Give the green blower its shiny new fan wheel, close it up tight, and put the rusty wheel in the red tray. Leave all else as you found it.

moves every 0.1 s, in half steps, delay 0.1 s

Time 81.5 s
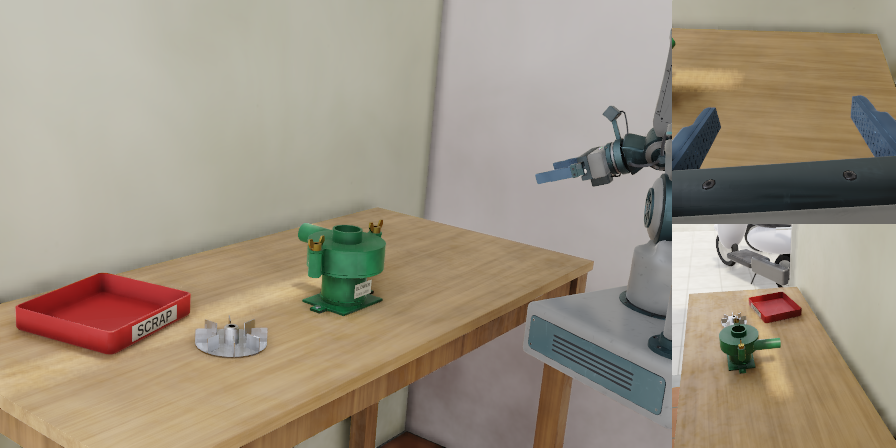C516 R615589688421537549551496586110e654490619

hold
B503500505
B510500518
B520501537
R496502501 B529501554
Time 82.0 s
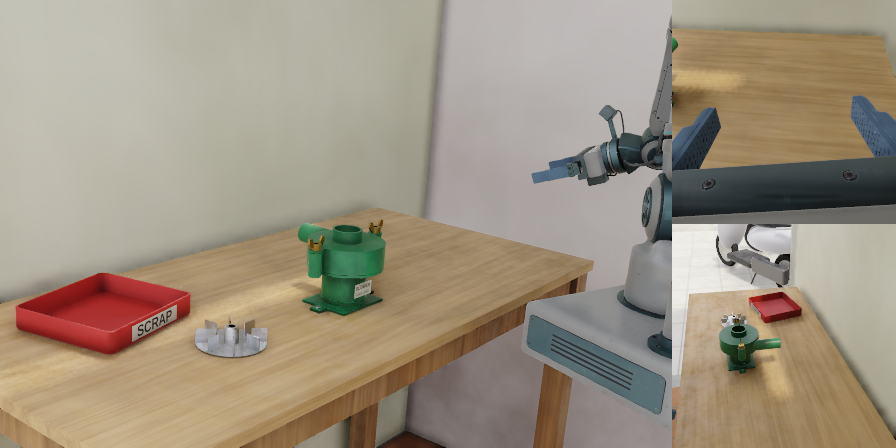C516 R612589689420537547549496587110e652490620

B535502565
B538502569
B538503570
B535502563
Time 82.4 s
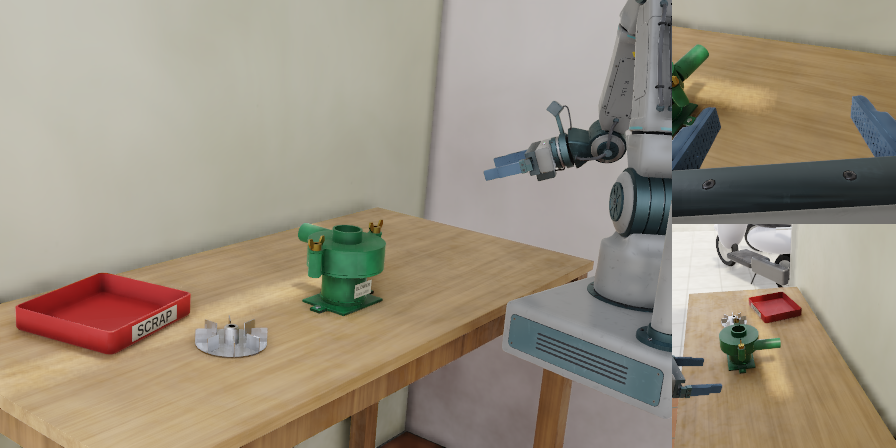C516 R584589691413537531532496595110e638490629

B529502552
B520501534
R502498500 B510501517
hold
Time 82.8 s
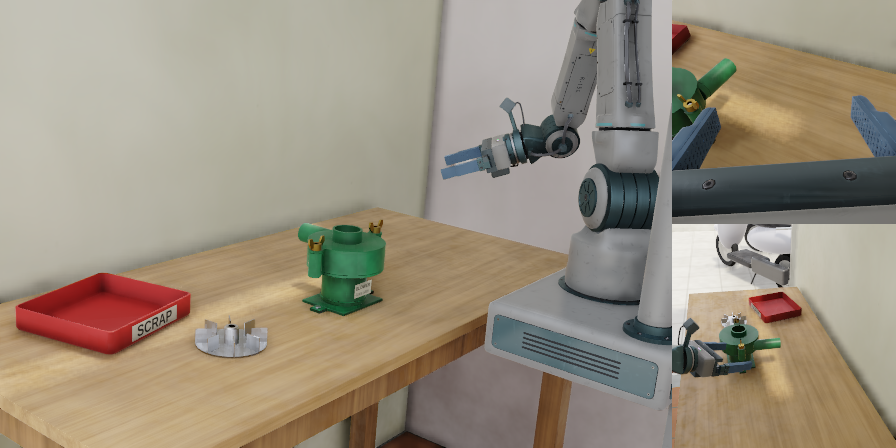C516 R563589689409537519519496598110e623490636

R504498501
hold
hold
hold
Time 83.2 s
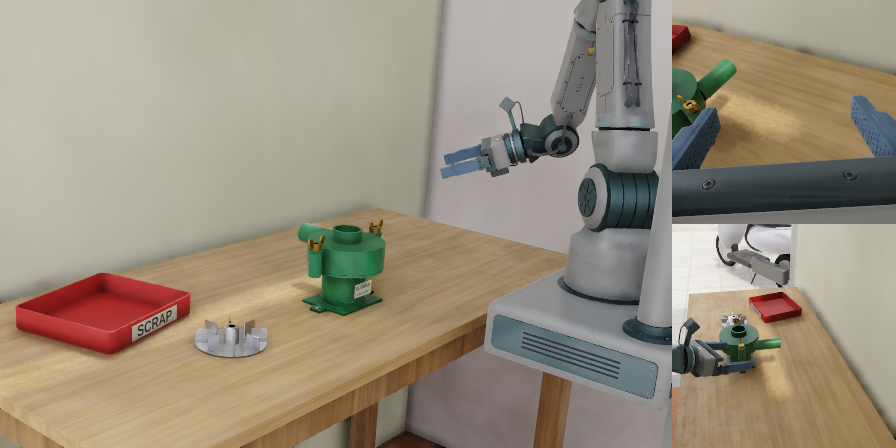C516 R563589690409537519519496598110e623490637

R482498483504492493500 B500500500
R464498464508482484500
R451498448512476478500
R450500444512476476500
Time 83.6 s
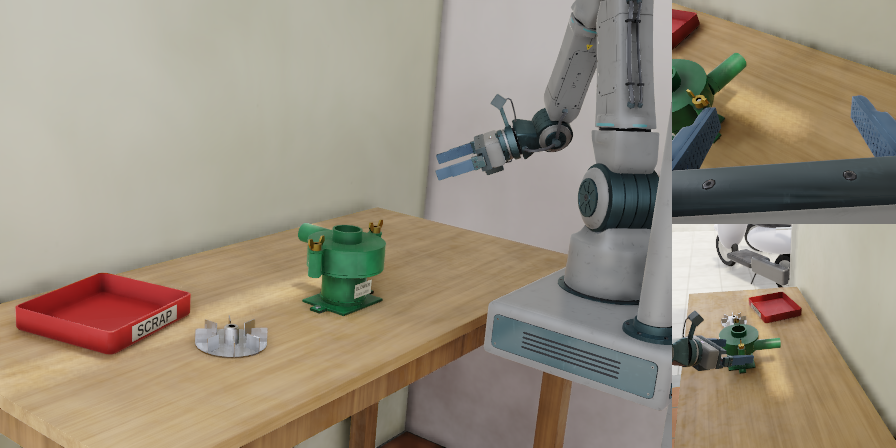C516 R559588685411543513510491599110e622489633

R449500442513474474500
R447500441513474472492
R446500443515474475500
R446500443515474475488
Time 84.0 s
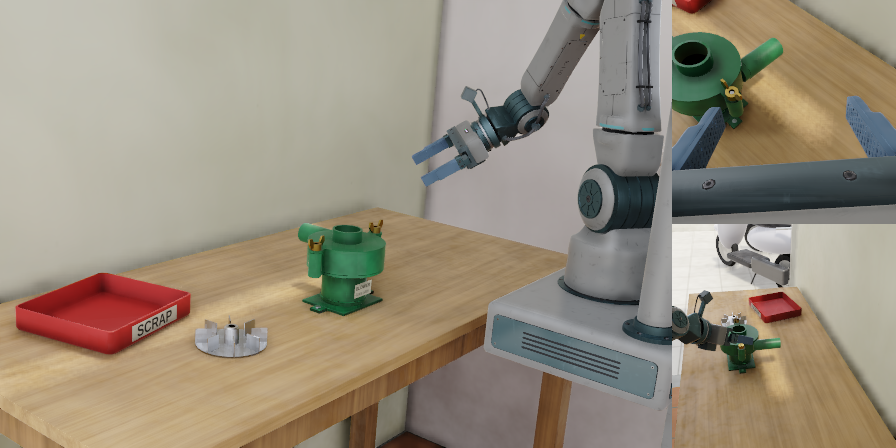C516 R548589674419558503490482598102e621487623

R448502444513472474500
R448502444513472474488
R450502444513474474500
R450502444513474474489
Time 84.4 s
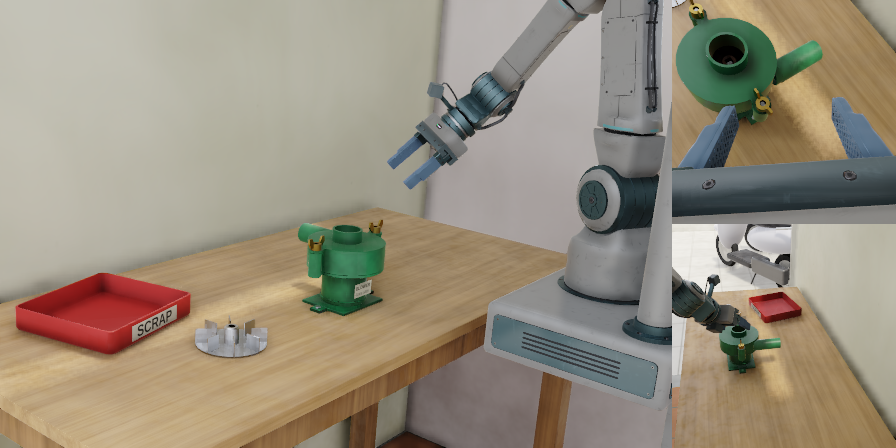C516 R537589662431572494467476592078e620486618

R450504444513474474500
R450504446513472474488
R452504447513472474500
R454504447513474474488
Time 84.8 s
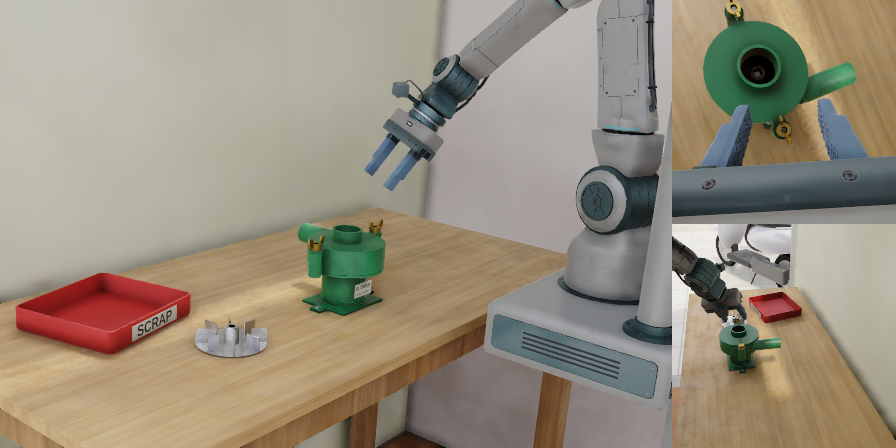C516 R527589651447584489446476581055e617487618

R454508447513474474500
R451508448515474475493
R451508448515474475500
R453508449513474472500
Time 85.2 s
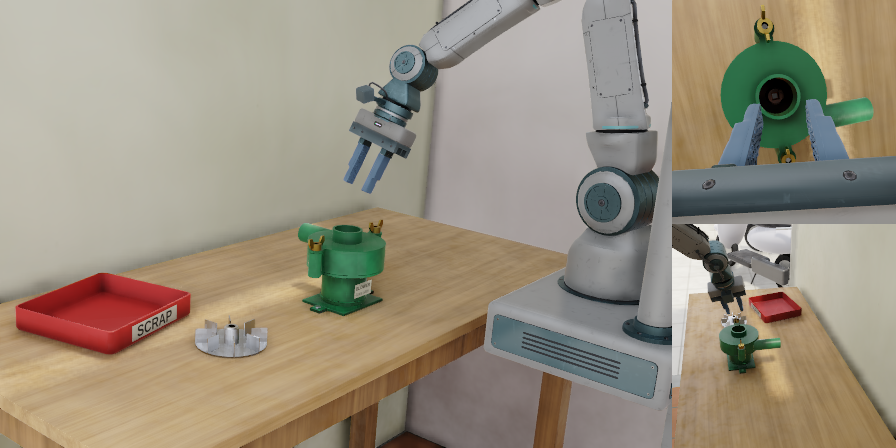C516 R516591640465593489428480567036e609488623

R453510451513474472500
R453514451515474475500
R453518451514472477500
R456524454512474476500
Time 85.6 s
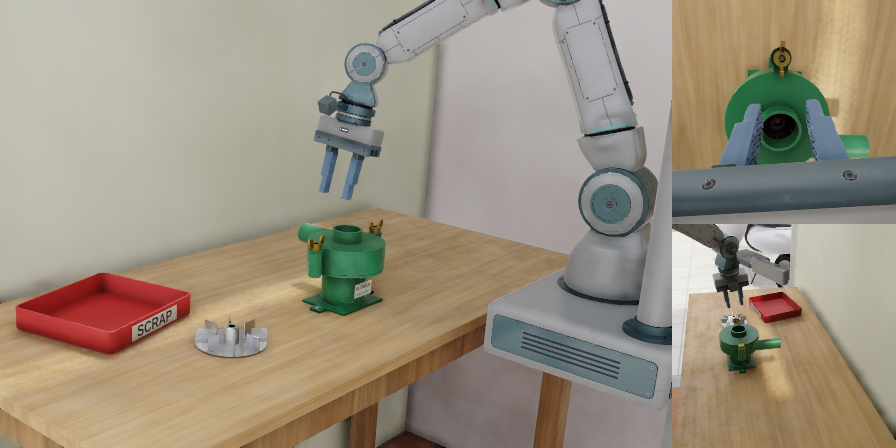C516 R506593630484599494414490551036e595493626

R465530466510478478500
R479534478509482482500
R490522489507488489500
hold
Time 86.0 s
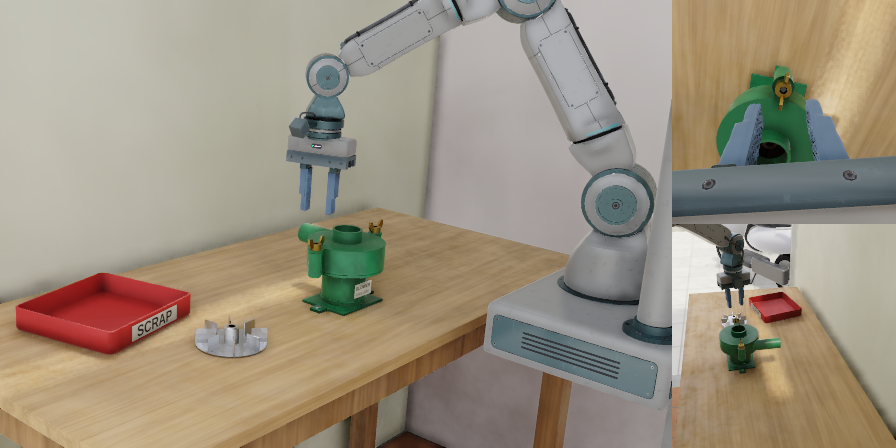C516 R500599624500600500407500537036e580500627

R500500500
hold
R502506500
R503534505498502500500
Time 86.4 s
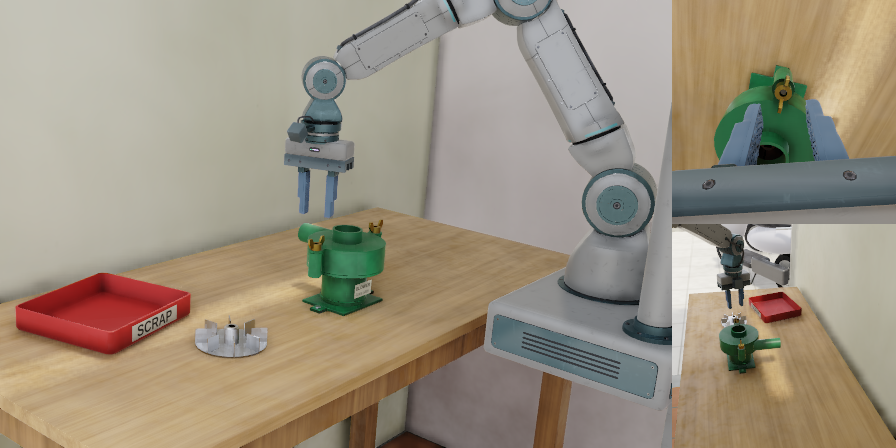C516 R500600623500600500407500536036e578501626

R506564508498504500500e479516517
R504574507e475520518
R501562502
R500536500
